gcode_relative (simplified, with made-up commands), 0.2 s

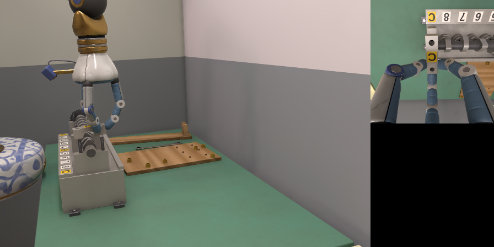R 367 -218 183, 0 0 -100, 50 87 1, 16, tips 0 -17 147, 15 9 147, -12 7 146. Base. Camera 305 -1027 353, 29 93 -22, 95 -30 -4

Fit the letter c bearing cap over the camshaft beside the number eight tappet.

G91 G1 X0.0 Y0.2 Z-0.6 A0.0 B0.2 C0.0 S1.1
